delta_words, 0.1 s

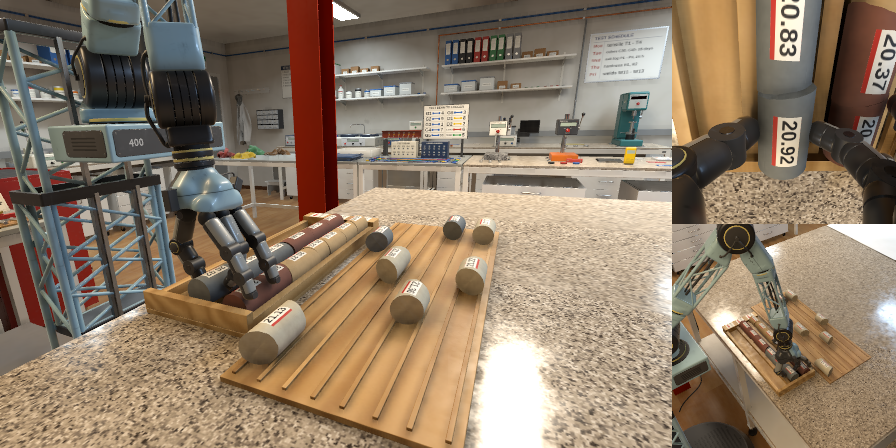R -208 239 568, 6 100 -4, 90 -7 -42, 39, tips 0 -32 175, 30 94 177, 0 31 177, -30 95 176. Base. Camera 301, -1 27 96, 100 3 0

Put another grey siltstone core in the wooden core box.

R left 1 down 10 away 1 tipaway 0 close 15t500526490i500500500m500460483r500499499 B500500500
